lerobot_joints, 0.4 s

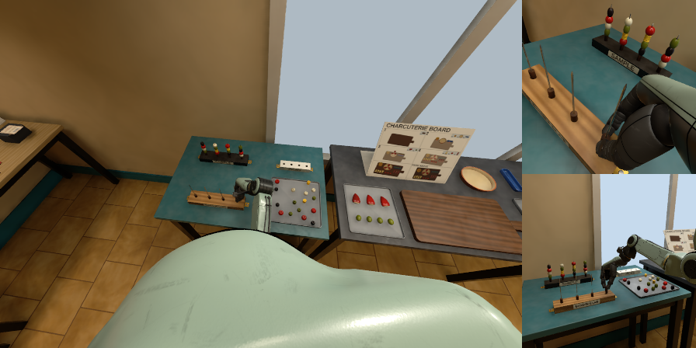R joints 23 2 99 28 -76 -11, 546 -58 76, -7 38 -92, 99 -7 -11, 0, tips 20 44 148, 21 71 150, 8 54 76, -13 51 67. Torso joints 779. Base. Camera 97 -24 927, 53 -19 -83, -34 -94 0
{"j1.pos": 23.3, "j2.pos": 1.6, "j3.pos": 99.0, "j4.pos": 27.9, "j5.pos": -76.5, "j6.pos": -11.4, "grip.pos": 0, "thumb_x.pos": 20.4, "thumb_y.pos": 44.1, "thumb_z.pos": 148.3, "index_x.pos": 21.3, "index_y.pos": 70.8, "index_z.pos": 149.8, "middle_x.pos": 8.3, "middle_y.pos": 54.2, "middle_z.pos": 75.5, "ring_x.pos": -13.4, "ring_y.pos": 51.3, "ring_z.pos": 67.5, "t1.pos": 778.8, "forward.pos": 0.0, "left.pos": 0.0, "turn_left.pos": 0.0}

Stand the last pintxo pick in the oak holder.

{"j1.pos": 24.7, "j2.pos": -2.4, "j3.pos": 100.0, "j4.pos": 32.4, "j5.pos": -67.8, "j6.pos": -18.1, "grip.pos": 0, "thumb_x.pos": 21.9, "thumb_y.pos": 54.7, "thumb_z.pos": 145.1, "index_x.pos": 23.4, "index_y.pos": 60.0, "index_z.pos": 146.1, "middle_x.pos": 8.3, "middle_y.pos": 53.4, "middle_z.pos": 76.1, "ring_x.pos": -13.4, "ring_y.pos": 50.5, "ring_z.pos": 68.0, "t1.pos": 778.8, "forward.pos": 0.0, "left.pos": 0.0, "turn_left.pos": 0.0}
